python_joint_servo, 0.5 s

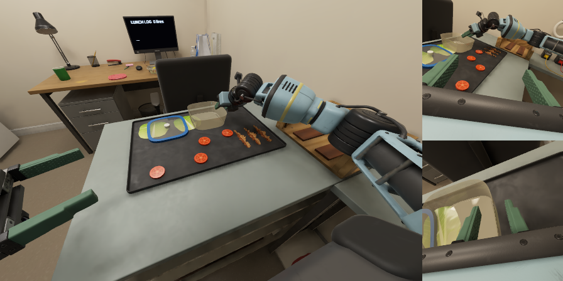R joints 117 43 -75 77 -122 54 45, 781 -299 62, 74 9 -66, -3 -99 -17, 42. L joints 59 42 -7 139 -90 52 -10, 444 118 185, 37 -93 -7, -93 -37 4, 110. Torso joints 247. Base. Head -22 41. Camera 240 -31 375, 70 -28 -66, -37 -93 0
right.servo_j([2.049, 0.748, -1.314, 1.339, -2.131, 0.934, 0.789])
right.gripper.move(0.042)
left.servo_j([1.036, 0.729, -0.117, 2.423, -1.573, 0.906, -0.176])
left.gripper.move(0.110)
torso.move(0.247)
base.move(0.000, 0.000, 0.000)
head.move(-0.376, 0.717)

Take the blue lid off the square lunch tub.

right.servo_j([2.039, 0.748, -1.316, 1.340, -2.140, 0.925, 0.794])
right.gripper.move(0.000)
